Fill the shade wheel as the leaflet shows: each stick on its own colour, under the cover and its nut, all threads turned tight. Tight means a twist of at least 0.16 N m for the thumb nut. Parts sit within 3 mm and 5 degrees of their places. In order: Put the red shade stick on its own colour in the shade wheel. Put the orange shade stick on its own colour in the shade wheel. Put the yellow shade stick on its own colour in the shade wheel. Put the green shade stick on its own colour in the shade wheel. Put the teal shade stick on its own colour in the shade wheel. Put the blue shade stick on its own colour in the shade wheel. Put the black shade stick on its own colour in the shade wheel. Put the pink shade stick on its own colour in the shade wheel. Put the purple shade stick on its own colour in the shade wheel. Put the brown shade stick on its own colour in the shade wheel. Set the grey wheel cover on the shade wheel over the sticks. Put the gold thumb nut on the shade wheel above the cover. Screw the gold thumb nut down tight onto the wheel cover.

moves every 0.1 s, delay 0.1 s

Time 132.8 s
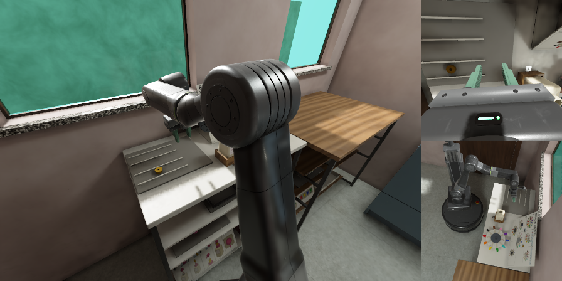C533 R467598394500598518576488564044e511521305 E542534

R454528457487488499500
R464528462489490500500
R474526470492493500500
R485520482495496501500
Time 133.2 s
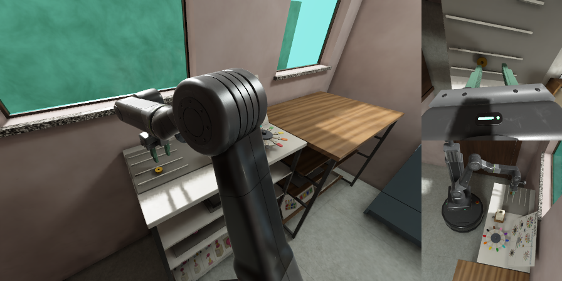C533 R450609378501600503566497575044e503524306 E542534

R493514491497498501500
R499508497
hold
hold
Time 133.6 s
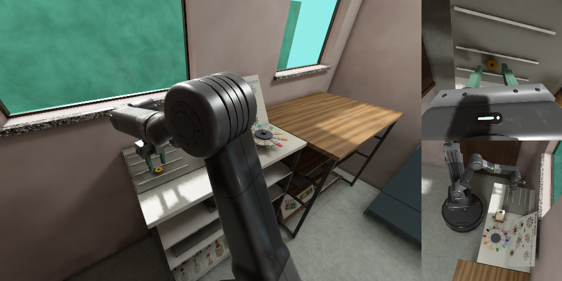C533 R448614376500600500565499576044e502524306 E542534

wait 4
R501500500
hold
hold
R501499500
R501500500
R501503500
R501507500
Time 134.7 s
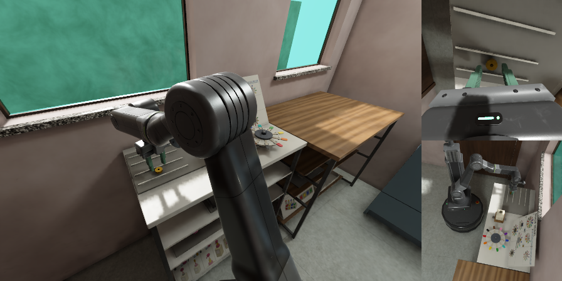C533 R449614376500600500565500576044e501525306 E542534

R501511500
R501512499500499500500
R501510499
R501506499
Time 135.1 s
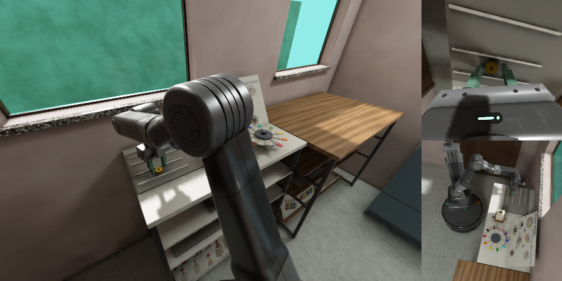C533 R449619376500600500564500577044e500525307 E542534

hold
R501500500
R501500500500500500460
R501500500500500500460
R501499500500500500460
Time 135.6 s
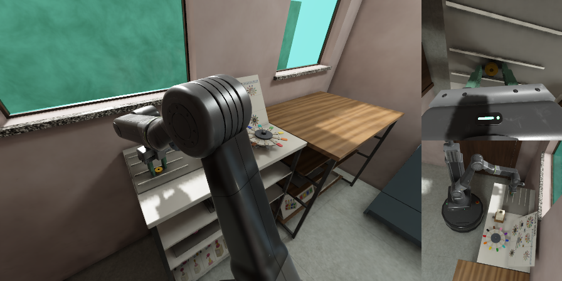C533 R449620376500600500564500577044e500526308 E542534

R500499500500500500460
hold
hold
hold
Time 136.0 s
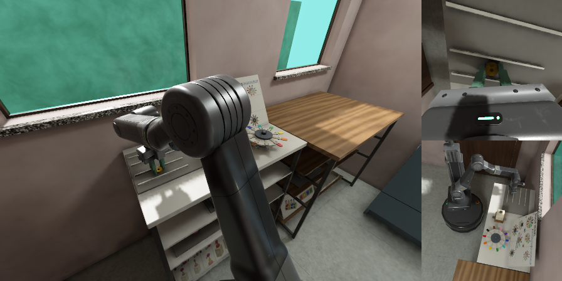C533 R449620376500600500564500577027e500526308 E542534

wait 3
R501493499
R502485500
R507472502500497500500
R513461506500494500500
R524454510500488500500
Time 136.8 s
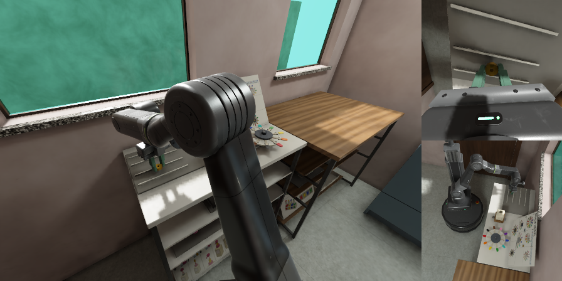C533 R450611377500600500562500579027e504523306 E542534

R535451515500483500500
R544453519500480500500
R549459522500478500500
R553466523500476500500
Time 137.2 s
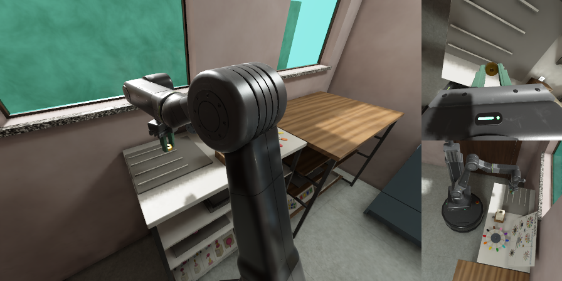C533 R469589385500600500535500594027e513520305 E542534

R555471524500475499500
R558477525500475499500
R560482527500475500500
R561487527500475500500
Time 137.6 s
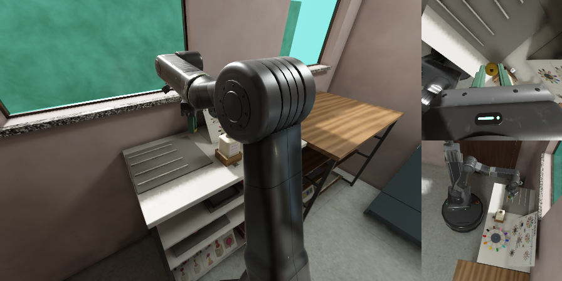C533 R490579395500600500503500600027e521519308 E542534

R561491527501475499500
R561495527501474499500
R562498527500474499500
R562503527500474500500
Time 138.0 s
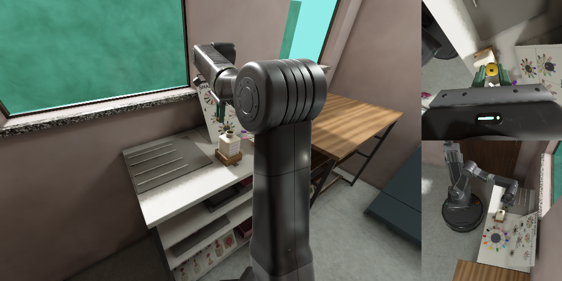C533 R517576407500600500465500593027e528522317 E542534

R561507526501474500500
R560512526501473499500
R559517526501473499500
R556523525500474500500
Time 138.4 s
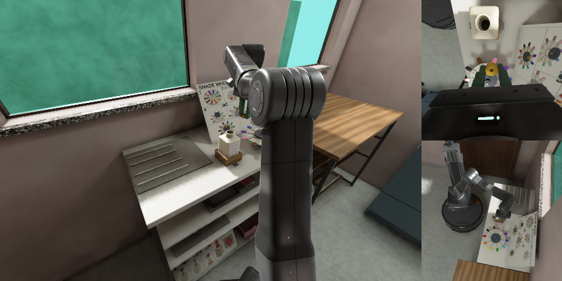C533 R543580419500600500431500572027e536528329 E542534

R551527522500476500500
R540529517501481499500
R528527511501486499500
R515520505501491500500
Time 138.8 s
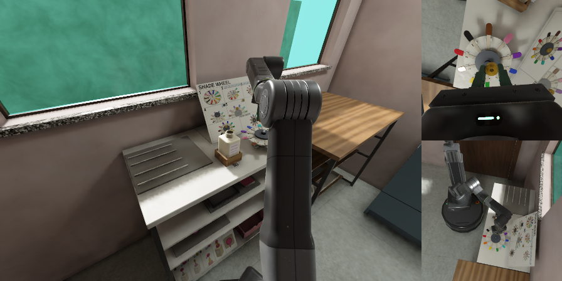C533 R563592428500600500412500547027e543535338 E542534

R506513502
R502506500
hold
hold
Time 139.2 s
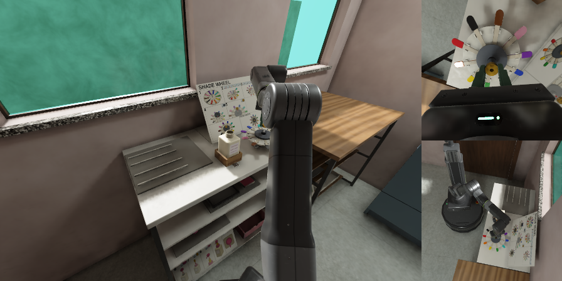C533 R566598429500600500409500542027e544536339 E542534

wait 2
R500499498500499500500
R499499498
R499498498
hold
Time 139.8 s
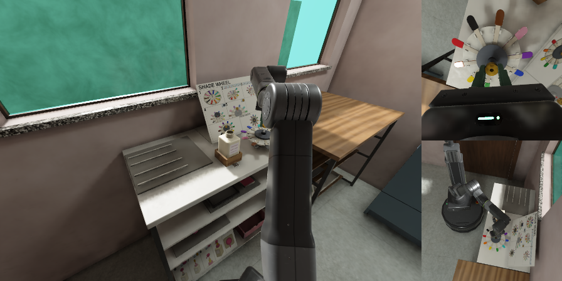C533 R566598429500600500409500541027e544535339 E542534

hold
hold
R500501499
R500503499
R500504498
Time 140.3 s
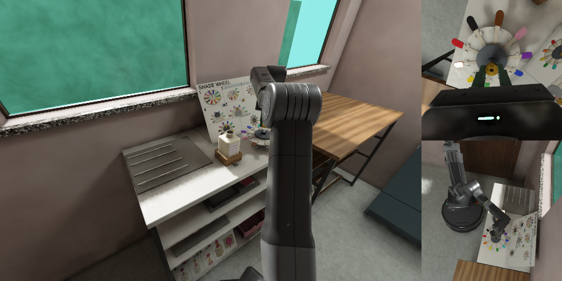C533 R566598429500600500409500541027e544535339 E542534

R500504498
R500503499
R500502499
R500502499
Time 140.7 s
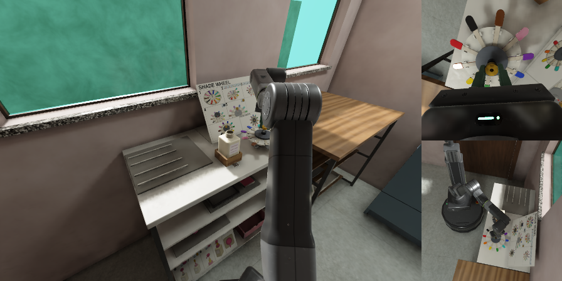C533 R566600429500600500409500541027e544535339 E542534

R500502499
R500502499
R500502498
R500502498
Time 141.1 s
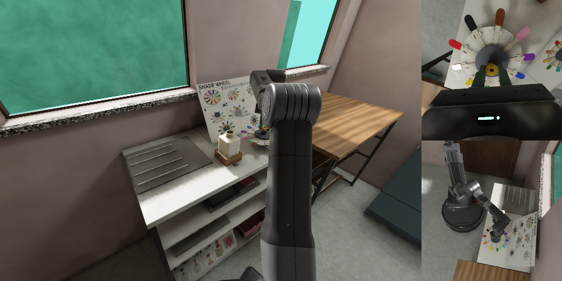C533 R566602429500600500409500541027e544535339 E542534

R500502499
hold
hold
R500501499500522500500
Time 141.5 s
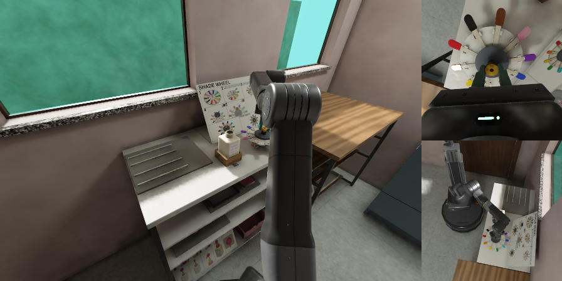C533 R566602429500600500409500541027e544536339 E542534

R500501499500544500500
R500501499500552500500
R500501499500552500500
R500501499500552500500
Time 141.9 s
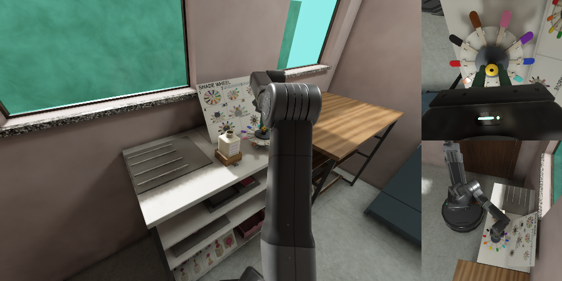C533 R566602429500600500466500594027e544535339 E542534

R500501499500553500500
R500501499500553500500
R500501499500553500500
R500501499500552500500
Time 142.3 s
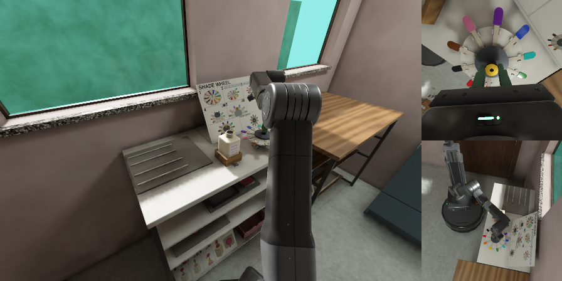C533 R566602429500600500534500594027e544535339 E542534

R500501499500552500500
R500501499500553500500
R500501499500553501500
R500501499500553501500
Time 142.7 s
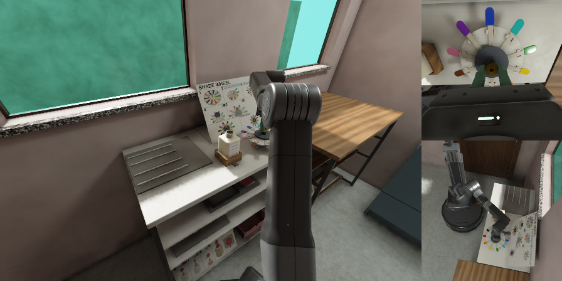C533 R566602429500600500591500542027e544535339 E542534

R500500499500553500500
R500500499500552500500
R500500499500552501500
R500500499500552501500
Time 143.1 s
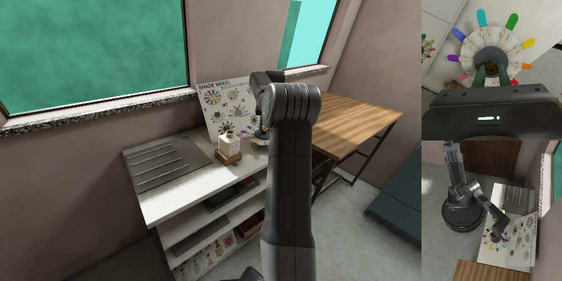C533 R566602429500600500594500466027e544536339 E542534

R500500499500552500500
R500500499500552500500
R500500499501552501500
R500500499501552500500
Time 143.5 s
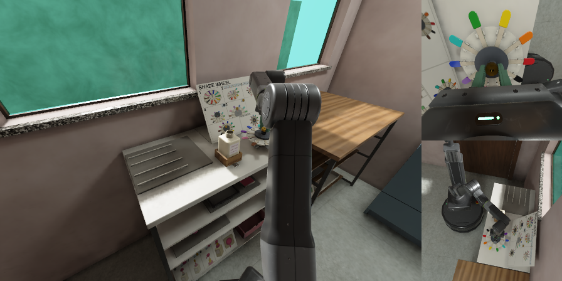C533 R566602429500600500542500409027e544536339 E542534

R500500499500552500500
R500500499500552500500
R500500499501552500500
R500500499501552500500
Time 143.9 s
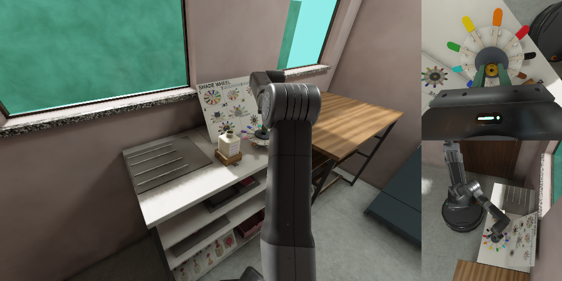C533 R566602429500600500466500406027e544536339 E542534

R500500499500552500500
R500500499500552500500
R500500499500548500511
R500500499500530500500
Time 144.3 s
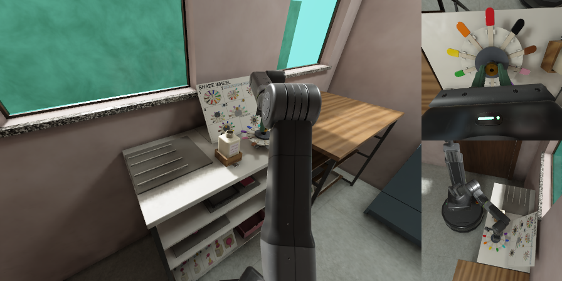C533 R566602429500600500410500456027e544536340 E542534

R500500499500511500500
hold
hold
hold
hold
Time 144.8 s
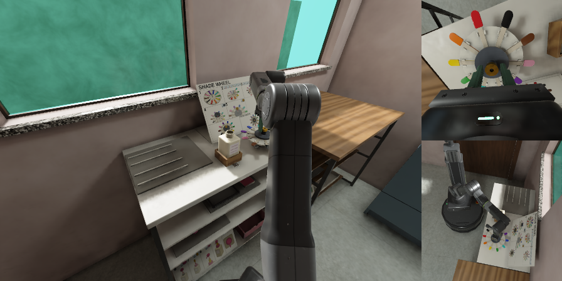C533 R566603429500600500406500465038e544536340 E542534

R500499499501478500500
R500499499501456500500
R500499498500449500500
R500499499500448500500
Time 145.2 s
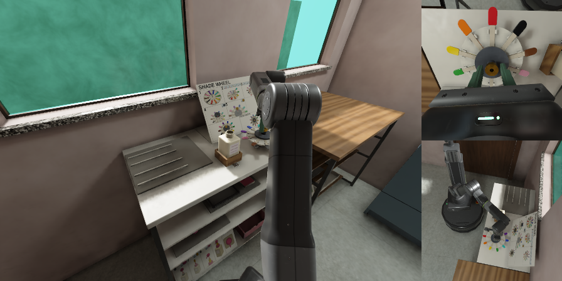C533 R566603429500600500436500423038e544536339 E542534

R500499499500448500500
R500499499500448500500
R500499499500448500500
R500499499500448500500
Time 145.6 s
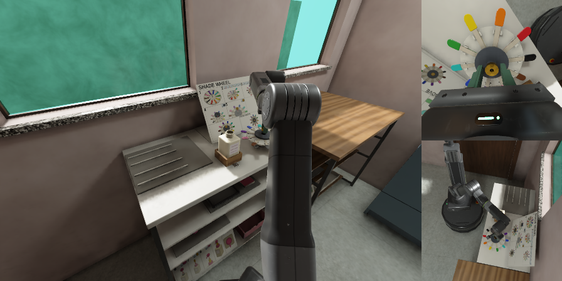C533 R566603429500600500509500400038e544536340 E542534

R500499498500448500500
R500499498500448500500
R500499499500448500500
R500499499500449500500
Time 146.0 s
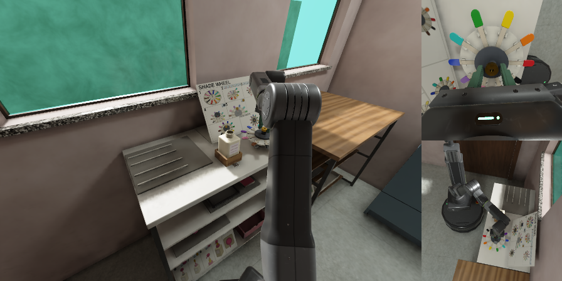C533 R566603429500600500577500436038e544536339 E542534

R500499499500449500500
R500499499500448500500
R500499499500448500500
R500499499500448500500
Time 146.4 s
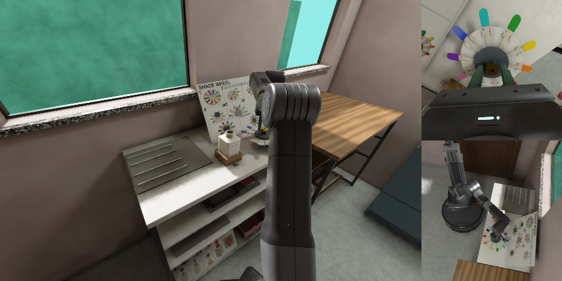C533 R566603429500600500600500509038e544536339 E542534

R500499499500448500500
R500499499500448500500
R500499498500448500500
R500499498500448500500
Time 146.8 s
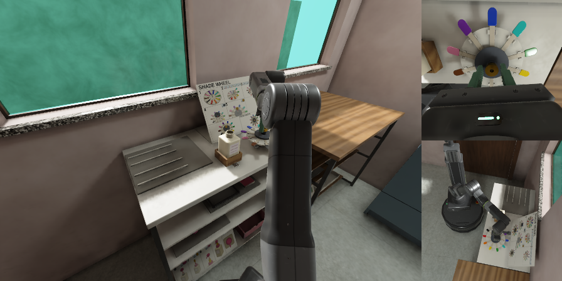C533 R566603429500600500564500577038e544536339 E542534

R501499499501448500500
R501499499500448500500
R500499499500448500500
R499499499500448500500
